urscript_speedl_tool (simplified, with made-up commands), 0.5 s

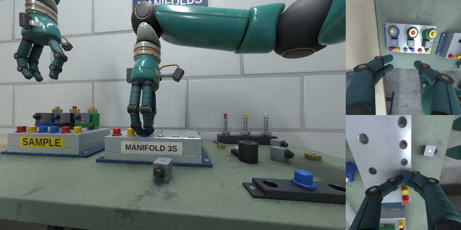R -60 27 261, -1 100 0, -10 0 -99, 1, tips 0 -9 145, 12 6 145, -12 13 147. L -357 -114 318, 1 100 1, 99 -1 -10, 44, tips 0 32 146, 12 -30 147, -12 -30 147. Base. Head 6 0. Camera 105, 0 0 100, 100 0 0

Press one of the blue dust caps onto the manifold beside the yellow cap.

right: speedl(in_tool([0.001, 0.000, 0.001, 0.00, 0.00, 0.00]), a=5)
right: rq_move(255)
right: set_thumb([0.000, 0.008, -0.008])
right: set_index([0.000, -0.012, -0.009])
right: set_middle([0.000, 0.002, 0.000])
left: speedl(in_tool([0.000, 0.000, 0.000, 0.00, 0.00, 0.00]), a=5)
left: rq_move(164)
left: set_thumb([0.000, 0.000, 0.000])
left: set_index([0.000, 0.000, 0.000])
left: set_middle([0.000, 0.000, 0.000])
set_base([0.000, 0.000, 0.000])
set_head([0.00, 0.00])
